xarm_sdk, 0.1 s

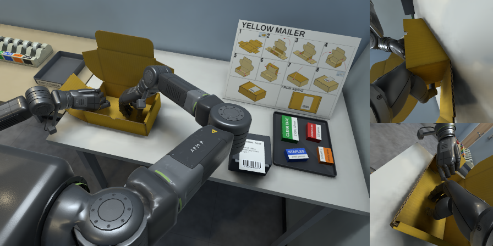R 498 -33 18, -1 -1 -100, 3 100 -1, 24, tips 15 28 125, 21 67 126, 4 66 126, -13 66 122, -28 68 109. L 533 106 31, 83 2 -56, -2 100 0, 5, tips 18 -33 105, 18 -60 106, 6 -45 63, -10 -43 56, -22 -42 51. Base. Camera -53 -335 712, 63 12 -77, 22 -97 3
right.set_servo_cartesian([498.1, -33.2, 18.4, -179.4, -0.3, 178.0])
right.set_gripper_position(211)
right.move_thumb(14.7, 27.8, 124.9)
right.move_index(20.8, 67.1, 126.0)
right.move_middle(3.8, 66.2, 125.5)
right.move_ring(-12.8, 66.2, 121.7)
right.move_little(-27.9, 68.1, 109.2)
left.set_servo_cartesian([532.8, 106.5, 30.9, 179.8, 56.3, -178.8])
left.set_gripper_position(40)
left.move_thumb(17.5, -32.8, 104.7)
left.move_index(18.3, -59.5, 106.4)
left.move_middle(6.5, -45.3, 62.5)
left.move_ring(-10.0, -43.2, 55.5)
left.move_little(-22.0, -42.0, 50.5)
base.move(0.0, 0.0, 0.0)

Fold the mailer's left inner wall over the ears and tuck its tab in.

right.set_servo_cartesian([497.9, -34.1, 15.9, -179.1, -0.3, 178.0])
right.set_gripper_position(207)
right.move_thumb(14.8, 28.1, 124.8)
right.move_index(20.9, 66.6, 125.7)
right.move_middle(3.8, 66.2, 125.6)
right.move_ring(-12.8, 66.9, 121.8)
right.move_little(-28.0, 68.4, 109.2)
left.set_servo_cartesian([532.9, 106.5, 28.3, 179.7, 56.9, -178.9])
left.move_thumb(17.6, -32.9, 105.7)
left.move_index(18.3, -61.5, 106.4)
left.move_middle(6.5, -45.3, 63.5)
left.move_ring(-10.3, -42.6, 55.6)
left.move_little(-22.0, -42.0, 51.5)
